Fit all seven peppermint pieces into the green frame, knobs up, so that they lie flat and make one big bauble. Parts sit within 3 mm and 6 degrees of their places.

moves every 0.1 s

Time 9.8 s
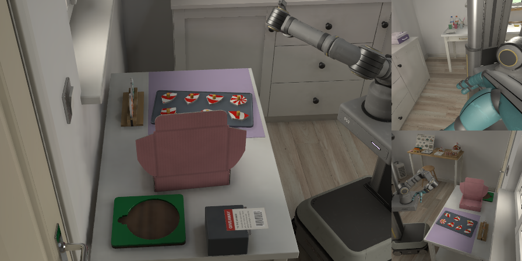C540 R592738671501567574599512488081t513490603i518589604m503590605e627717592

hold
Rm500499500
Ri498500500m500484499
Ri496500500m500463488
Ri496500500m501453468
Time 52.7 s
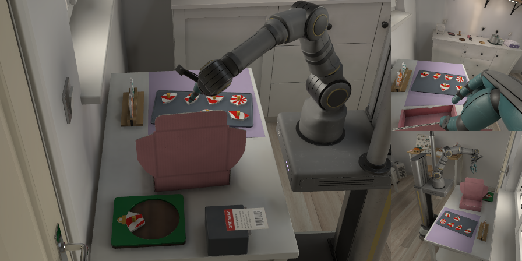C540 R499709542455586524548501587014t513520605i513558605m506536562e570662556

R528499554498522495500
R528507555498521496500
R528515555499520498500
R528520554499518499500
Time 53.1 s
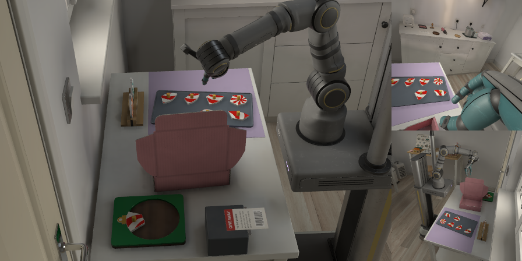C540 R510710562466589532569501572014t513520605i513558605m506536562e578659562

R527526551500517499500
R527531549500515500500
R526535547502514500500
R525538544502512501500
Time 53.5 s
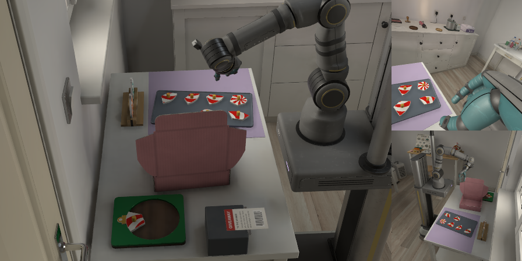C540 R520721580473589538582500557014t513520605i513558605m506536562e584657564

R524542541503510502500
R523545539504509502500
R522548537505507502500
R521550534506506502500
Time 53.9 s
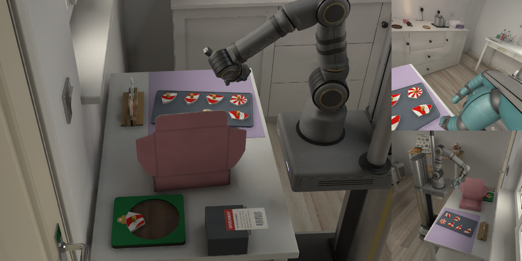C540 R528737595476586545588500547014t513520605i513558605m506536562e584657566

R520552531506505503500
R520553529506504504500
R519555527507502504500
R518556526507501504500
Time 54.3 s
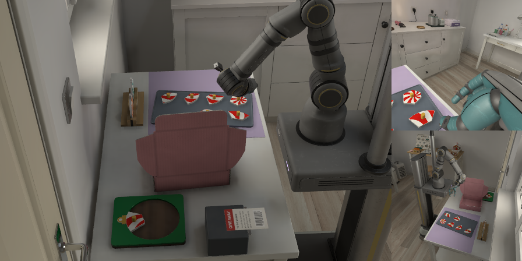C540 R536756606475581553591500542014t513520605i513558605m506536562e574660568

R517558524508500503500
R516557522508500503500
R515553518507500503500
R512546515506499504500
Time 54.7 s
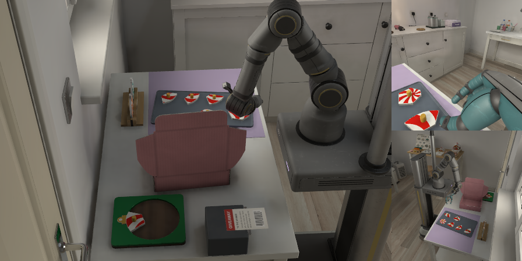C540 R541776614472574561591499542014t513520605i513558605m506536562e555669570

R509536511505499503500
R507526508504499502500
R504514505
R502506502
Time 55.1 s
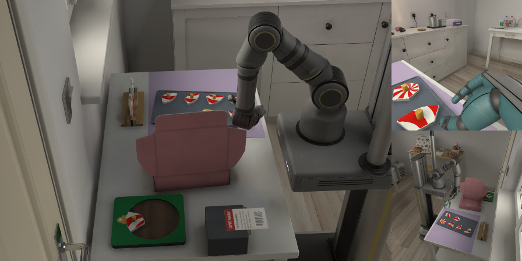C540 R544787618469570565590499543014t513520605i513558605m506536562e545679569

R500501501
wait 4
R499500500
hold
R499500499
hold
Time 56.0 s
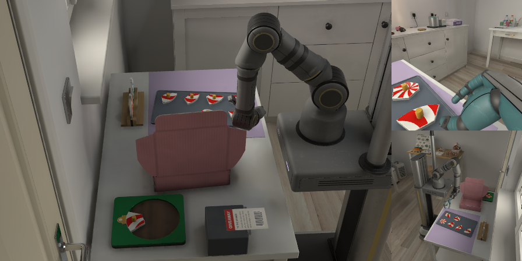C540 R544787618469570565590500543014t513520605i513558605m506536562e544679569

hold
hold
R496502507
R492505515
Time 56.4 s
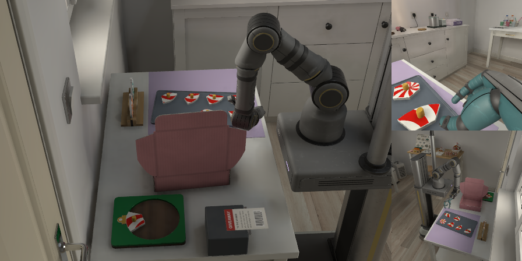C540 R543788619469570565590500543014t513520605i513558605m506536562e544679569

R488511525
R485516531
R486517529500500501500
R489515523
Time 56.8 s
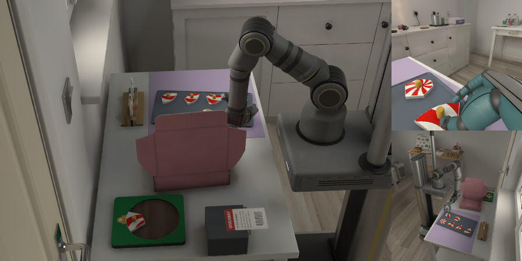C540 R538793629469570565590500543014t513520605i513558605m506536562e540685574

R494511514
R496508509
hold
hold
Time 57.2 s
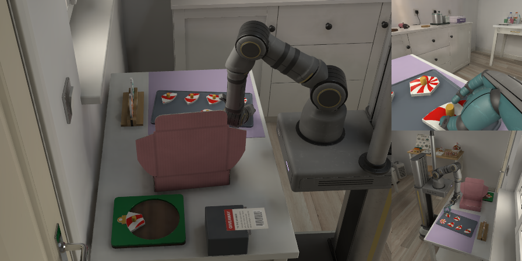C540 R537796632469570565590500543014t513520605i513558605m506536562e538689576

hold
Rt499503500i500497500
Rt499505500i500495500
hold
Rt499505500i500495500
Rt499505500i500495500
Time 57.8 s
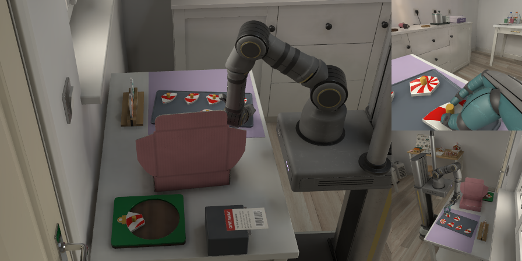C540 R537796632469570565590501543007t513525605i513553605m506536562e538689576

Rt500505500i501495500
Rt500505500i501495500
Rt499502499i500498499
Rt500506498i501495498m500500499
Rt500510497i501491497m500500497
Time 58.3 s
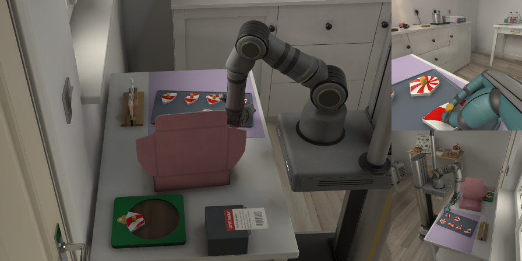C540 R537796632469570565590501543002t513528605i513549605m506536561e538689576

Rt500507498i501494498
Rt499505499i500497499m500500497
R499499501m500500497
R499494500
R498486499500499500500t500504499i501496499
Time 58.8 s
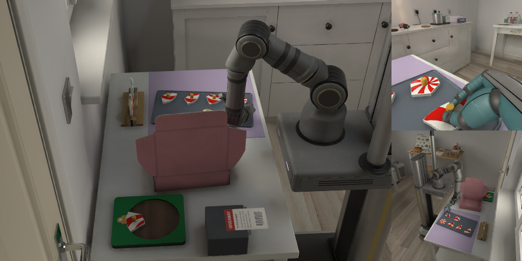C540 R537794632469570565590501543002t512528605i513550605m506536557e539688576

R495474497500498500500
R490464494501496500500
R484455489502493500500
R478450485502490501500
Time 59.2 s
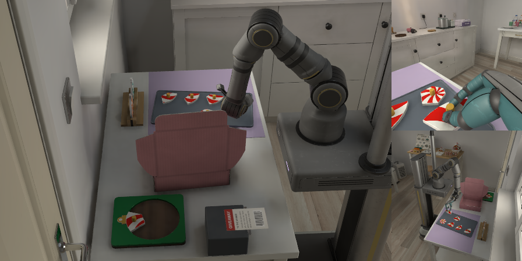C540 R533781629465569563587500549003t513528605i514550605m506536557e546678573

R473448481502487501500
R470449479503486502500t501505498i500494498
R468451477503485502500t501506498m500501499
R466452477503485502500t502507498i501493498m500501498
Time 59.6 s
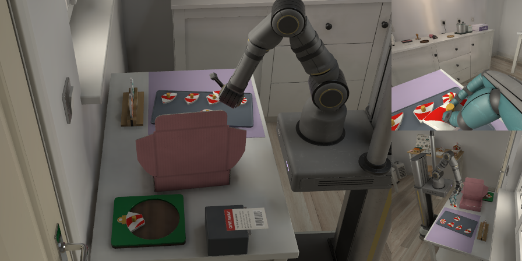C540 R522763621453566558578500563003t513528604i513550605m506537556e559667569

R465453476503484502500t501508498i501492498
R464454476503484502500t501509497i501491497m500500498
R464456475502484503500m500500498
R464457475502483503500
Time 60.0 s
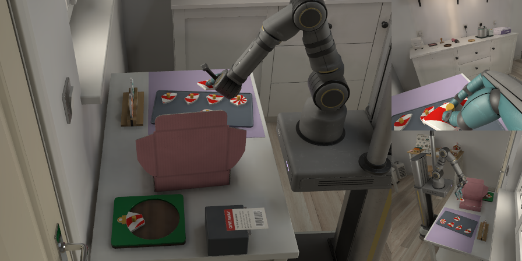C540 R509747612440563549564500577002t513528604i513549605m506537554e571661566

R463458473502483503500i501492497m500500498
R463458471502483503500t501508498i501493498
R463460469502484504500t501505499i501496499m499500500
R464461466502485504500t501504499m500500502
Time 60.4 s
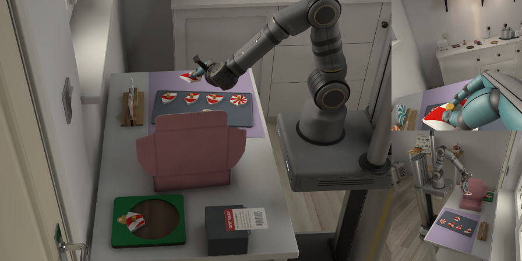C540 R495732600429560537547500589003t513528605i513550605m505537553e579658565

R466464464502486504500m500500503
R467465460502486504500t500504499i500496499
R468469457501487504500t500505499m500500502
R470471454501488504500t500506498i500494498
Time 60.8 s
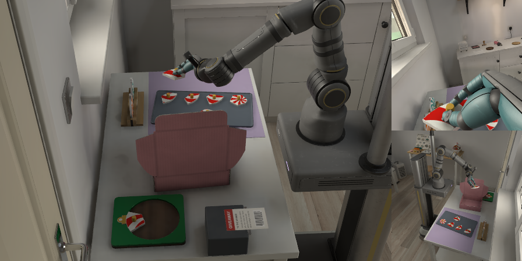C540 R483719585421555526531500595003t513528605i513550606m506537556e581658564

R472475451501490504500t501505498i501495498
R474478448501491504500t501504499
R477482445501493504500i501496499
R479486443501494503500
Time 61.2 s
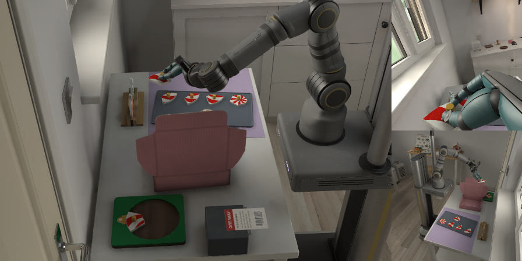C540 R474711566416551518521500598003t514528604i513550605m506537556e576659561

R482490440501496503500
R485494439500497503500t500504499
R487499439500498504500
R488503439
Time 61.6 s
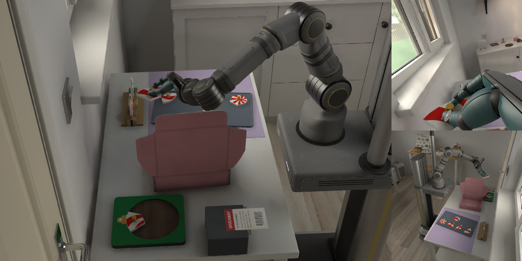C540 R469709544414548516518500598003t514528605i514550606m506537556e567664554

R488509439501499502500
R488514440t500505498i500494498
R488524445500499500500t501506498
R488533451499499499500t501507498i501493498m500500499
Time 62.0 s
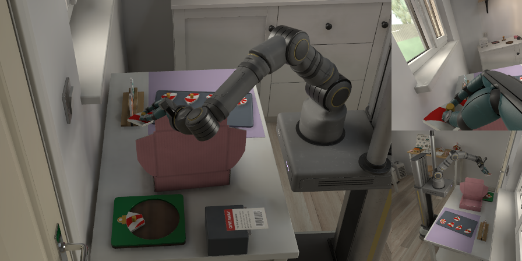C540 R465716522414548516518500598003t514528604i513550605m506537556e557673543

R489544462499498497500t501508498i501492497m500500498
R490552473499498495500t501507499i501493498
R491558487499497494500t501508498i501492497m500500498
R492561498498497493500t501506499i501496499m500500499
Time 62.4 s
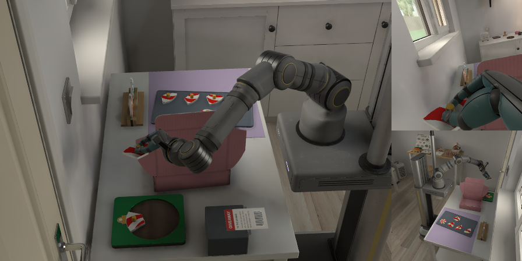C540 R462735513416553513515500599003t514528605i513549605m506537554e549686535

R493561507498497492500t500504499i500497499m500500501
R495561511498498491500t500505499i500496499
R495561513499498492500t500506498i501494498
R496561513499498492500t501505499i501495499
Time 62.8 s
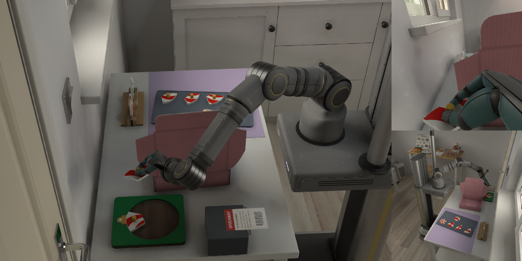C540 R460757516422561510513500599003t513528605i513550605m506537555e544694535

R495561514499498492500t501504499m500500501
R496560513499498492500
R497555510499499494500t500505498i501494498
R498548508499499495500t500506498i501493498
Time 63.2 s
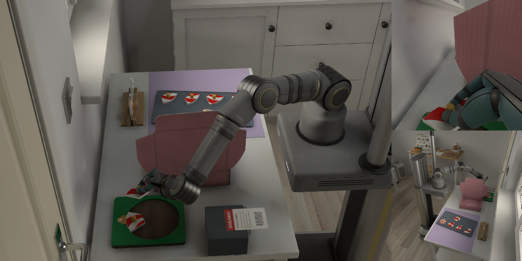C540 R458779520427568508511500599003t514528605i514549606m506537556e539705535

R498537505t500505498i501494498m500500499
R499527504t500504499i500496499m500499500
R500515502
R500506501m500500501
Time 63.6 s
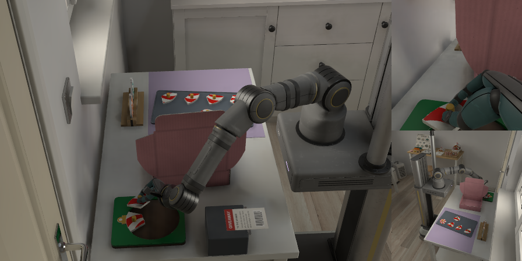C540 R458788521428569508511500599003t513528604i513550606m506537556e538712534

hold
hold
R503500499502502500500
R506501498504504500500
R508503497503506500500
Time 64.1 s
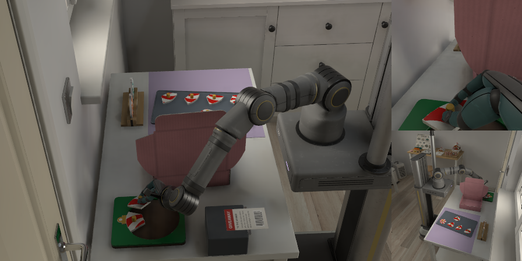C540 R459788520429569510512498599003t513528604i513550606m506537557e538714533

R507503499502506501500
R505505499
R502505500
hold
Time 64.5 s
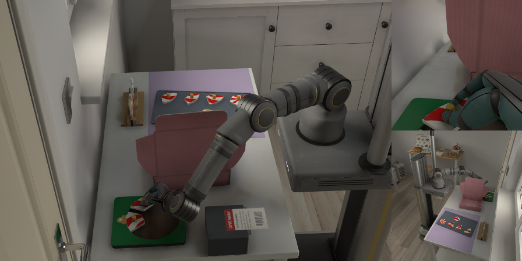C540 R461790520429568516518496598003t513528604i513550606m506537557e539718531

hold
R500500501
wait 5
R501499502
hold
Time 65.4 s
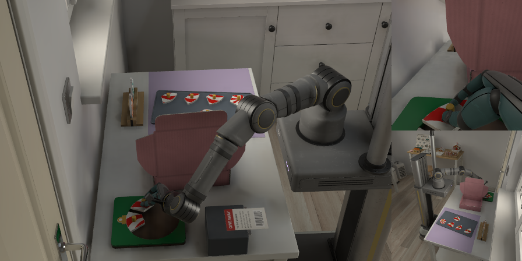C540 R461791520429568515518496598003t513528604i513550606m506537557e539718531

hold
hold
R499500500
R499501500
R500503500
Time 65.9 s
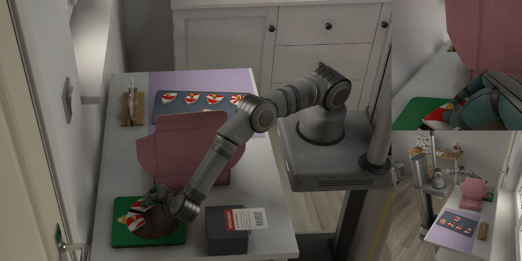C540 R461791520429568515518496598003t513528604i513550606m506537557e539719531

R500504501
R500505501
R500506501
R500506501
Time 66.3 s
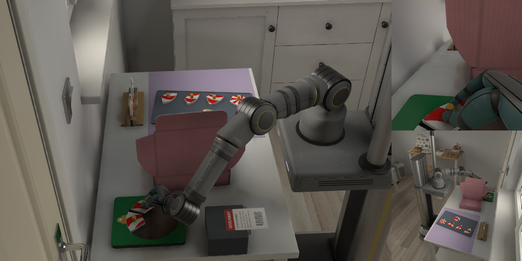C540 R461793520429568515518496598003t513528604i513550606m506537557e539720531

R500505501
R497503501500497500500
R494502502500495500500
R494501502500495500500
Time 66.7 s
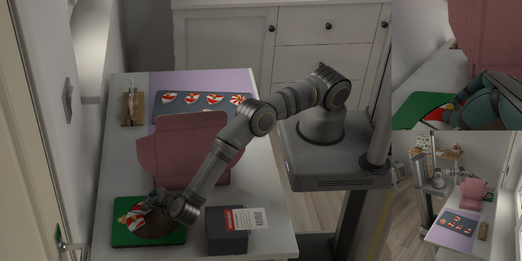C540 R460794520428568514515496599003t513528604i513550606m506537557e539721531

hold
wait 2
R500500501
R500500502
R500501502
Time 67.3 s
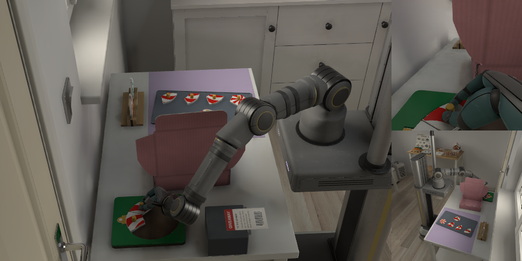C540 R459795520428568512513496599003t513528604i513550606m506537557e539721532

R499500502
R499500502
hold
hold
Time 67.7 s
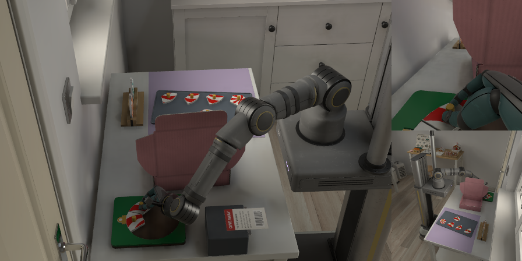C540 R459795521428568512513496599003t513528605i513550606m506537557e538721532

hold
Rt500502499i500498499
Rt500501500i500501500
Rt500499500
Rt500498500i500502500
Rt500497500i500502500
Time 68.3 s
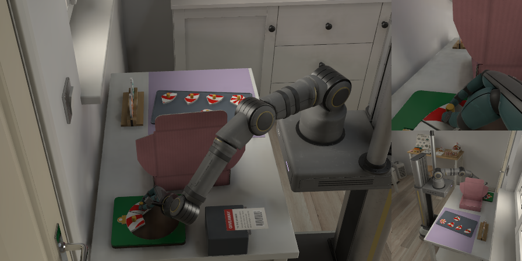C540 R459795521428568512513496599006t513526605i513551606m506537557e538721532

Rt500497500i499503500
Rt500495500i500507500m500500502
Ri500506500m500499503
Ri500504500m500499504
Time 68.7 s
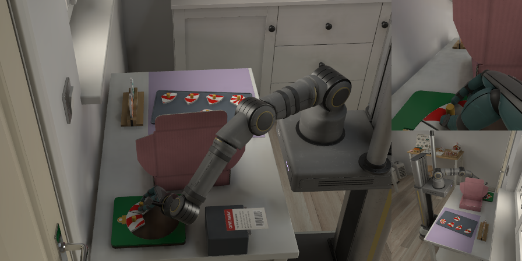C540 R459795521428568512513496599013t513521605i513557606m506536559e538721532

hold
R500497501499500500500
R500491501497500500500m499500502
R500483501496500500500
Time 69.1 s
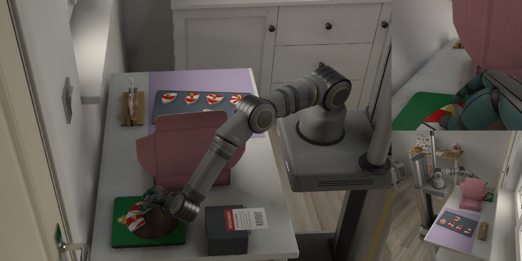C540 R459793521428568510512498599014t513521605i513558606m505536562e538719532

R500476501
R500468501498498500500
R499459500499494499500
R498449499499489498500
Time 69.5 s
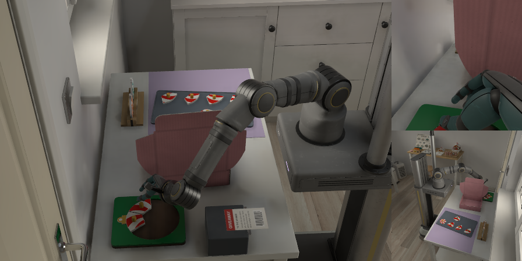C540 R458781520428569505508500600014t513521605i513558606m505536562e538708535

R497441498500485497500
R496436498500483496500
R496434497500482496500
R495434498500482496500
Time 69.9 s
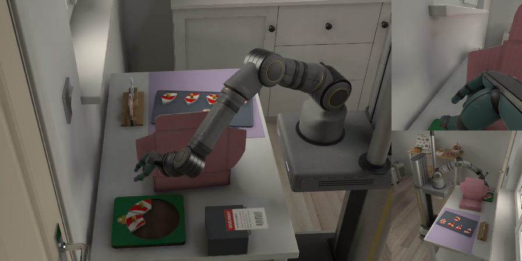C540 R457759519432572491487501599014t513521605i513558606m505536562e543689542

R495434498501482496500
R494435500501481497500
R493436502501480497500
R492439507501479497500
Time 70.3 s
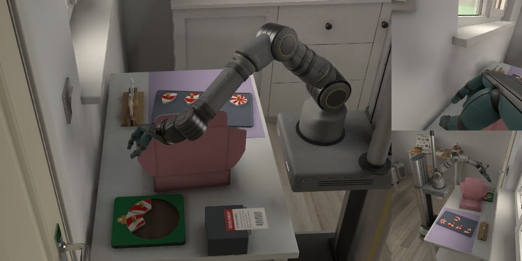C540 R455736518439575476464500593014t513521605i513558606m505536562e551675551

R490444512501478498500
R488454519501478499500
R486464526500477500500
R483476535499477501500
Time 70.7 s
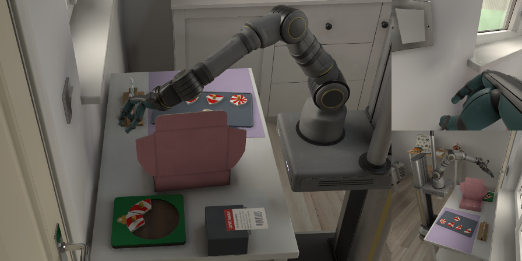C540 R451720524449576461440500580014t513521605i513558606m505536562e558668561

R481488543498478502500
R482501551497480503500
R485513556497482503500
R492522559497486503500
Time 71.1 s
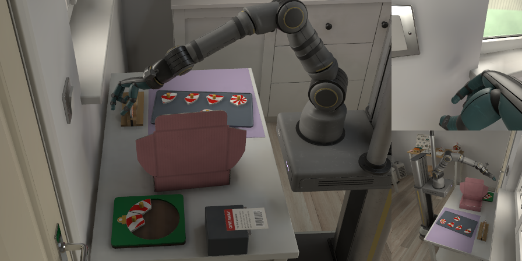C540 R446721541458574447422500563014t513521605i513558606m505536562e559667572

R502528558497491503500
R512530556497496502500
R520533553498499501500
R525534550498502501500
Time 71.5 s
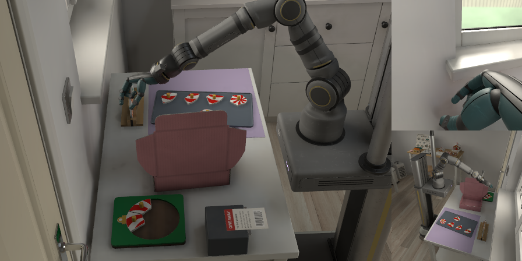C540 R450732561459571443419500559014t513521605i513558606m505536562e561668584

R528534548499504501500e511494500
R531534546499505501500e509494496
R532534546499506500500e507496498
R534534545500506500500e504497500
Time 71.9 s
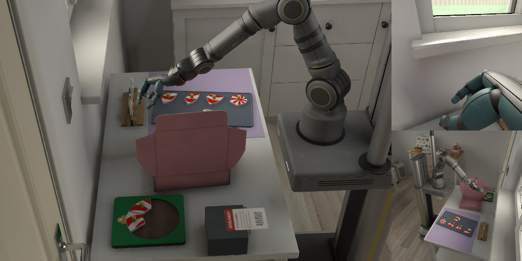C540 R461744578455569444423500563014t513521605i513558606m505536562e565666583

R535534543500507500500e503499503
R536534543500508500500
R537534542500509500500
R537533541500509500500
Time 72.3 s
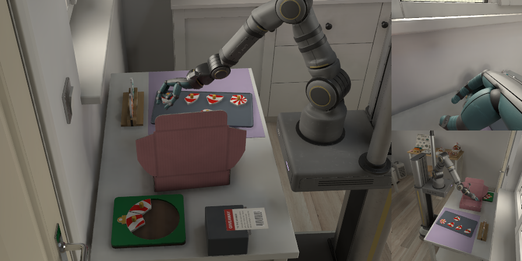C540 R474756594449569449429500571014t513521605i513558606m505536562e566666585

R538533540500509500500
R538534540500509499500
R539534540500510499500
R539534539500510500500
